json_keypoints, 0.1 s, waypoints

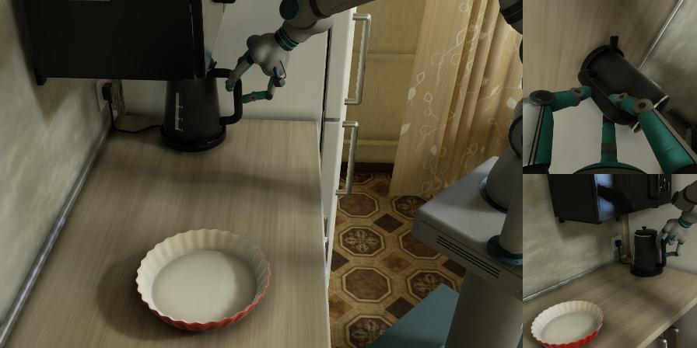R 697 267 162, 56 41 -72, 58 43 70, 20, tips 0 -47 177, 8 2 178, -5 0 179. Camera -380 1152 864, 60 -55 -58, -67 -74 1
{"arm": {"points": [629.5, 217.6, 248.4, 685.3, 258.7, 148.3, 708.5, 275.9, 176.5], "thumb": [0.0, -46.6, 177.0], "index": [8.1, 1.5, 178.3], "middle": [-5.1, -0.1, 178.8]}}

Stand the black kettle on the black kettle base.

{"arm": {"points": [627.9, 218.8, 248.1, 684.8, 260.7, 149.4, 705.8, 276.2, 174.9], "thumb": [0.0, -48.3, 177.1], "index": [8.6, 1.9, 178.2], "middle": [-5.7, 0.3, 178.8]}}
